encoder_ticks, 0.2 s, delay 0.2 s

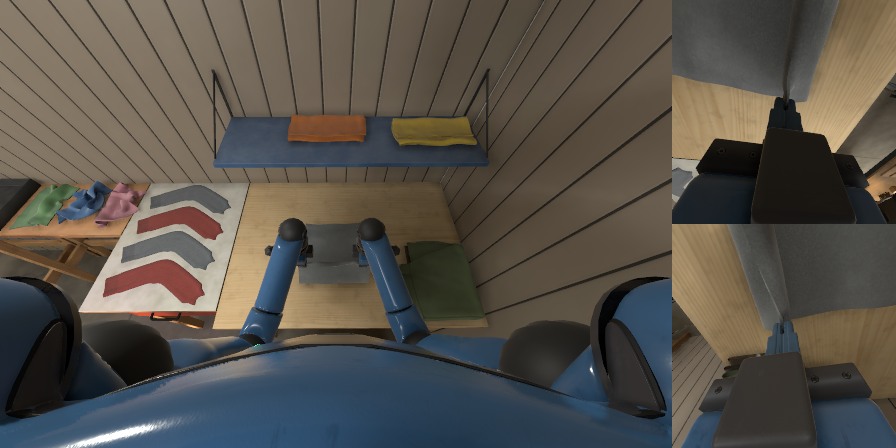R joints -19 1 107 0 -110 -70, 412 -99 91, -2 0 -100, 100 0 -2, 3. L joints -16 0 109 0 -110 -74, 411 122 92, -2 0 -100, -100 0 2, 4. Torso joints 727. Base. Head 0 58. Camera 98 0 858, 53 0 -85, 0 -100 0
1830,2060,3271,2051,800,1246,3,1869,2046,3287,2049,799,1203,4,727,0,0,2048,2048,2707

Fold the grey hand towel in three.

1873,2211,3000,2098,758,1215,1,1907,2199,3017,2088,751,1176,2,727,0,0,2048,2049,2707
